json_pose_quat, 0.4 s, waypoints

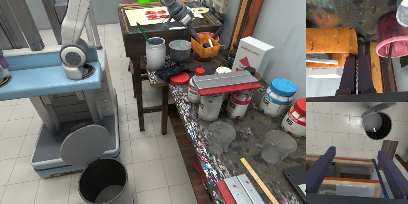R 545 10 1008, 0 0 -100, 0 100 0, 80. L 270 736 894, -3 62 -79, -99 -13 -7, 2. Camera 1087 389 1285, -73 12 -67, 18 98 -2
{"right": {"position": [0.545, 0.010, 1.008], "rotation": [0.000, 0.000, 1.000, -0.001], "gripper": 0.080}, "left": {"position": [0.270, 0.736, 0.894], "rotation": [0.239, -0.718, 0.614, 0.225], "gripper": 0.002}}

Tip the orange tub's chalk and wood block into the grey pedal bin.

{"right": {"rotation": [0.000, 0.000, 1.000, 0.000]}, "left": {"position": [0.337, 0.640, 0.931], "rotation": [0.256, -0.670, 0.665, 0.206], "gripper": 0.000}}
